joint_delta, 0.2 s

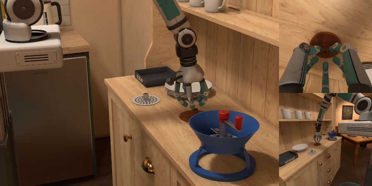R joints 0 50 100 4 21 -68, 628 8 61, 15 2 -99, 43 90 9, 42, tips 0 -29 147, 28 -9 146, 17 24 146, -17 23 146, -28 -9 147. Torso joints 860. Base. Camera 162 -1490 666, 16 93 -34, 98 -18 -3

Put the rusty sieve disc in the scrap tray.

R499501503497492504496t500504500i498500500m499498500r501498500l503501500 B500500500
